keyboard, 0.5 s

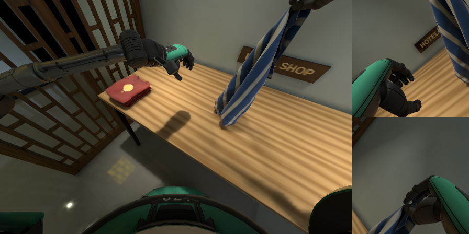R 287 60 376, -1 67 74, -1 -74 67, 0, tips 17 45 122, 23 58 126, 4 53 124, -13 50 122, -28 52 110. L 34 261 415, 30 90 31, -63 43 -64, 42, tips 15 -18 125, 21 -75 125, 4 -76 126, -12 -76 122, -28 -78 109. Base. Head 0 48. Camera 1326, 0 80 60, 100 0 0

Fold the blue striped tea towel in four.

L> x1
